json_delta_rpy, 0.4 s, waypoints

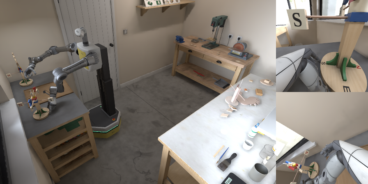R 675 -196 1144, -3 96 -28, 92 -8 -39, 76, tips 11 5 134, 26 96 135, 7 97 136, -11 43 71. L 678 169 878, 58 0 -82, -1 -100 -1, 62, tips 10 2 133, 16 -104 135, 7 -47 80, -11 -44 71. Base. Camera 796 1778 2081, -53 -61 -59, -76 65 0

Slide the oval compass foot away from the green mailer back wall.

{"right": {"thumb": {"thumb_x": -0.3, "thumb_y": -0.1, "thumb_z": 0.0}, "index": {"index_x": 0.1, "index_y": 0.0, "index_z": 0.0}, "middle": {"middle_x": 0.1, "middle_y": 0.5, "middle_z": -0.3}, "ring": {"ring_x": 0.0, "ring_y": -0.1, "ring_z": -0.1}}, "left": {"position": {"x": -9.7, "y": -0.1, "z": -0.7}, "grip": 0.60, "thumb": {"thumb_x": -0.3, "thumb_y": -0.2, "thumb_z": -0.1}, "index": {"index_x": 0.1, "index_y": -0.1, "index_z": 0.0}, "middle": {"middle_x": 0.0, "middle_y": -0.1, "middle_z": -0.5}, "ring": {"ring_x": 0.0, "ring_y": 0.0, "ring_z": 0.1}}, "base": {"forward": -0.1, "left": 0.0, "turn_left": 0.0}}
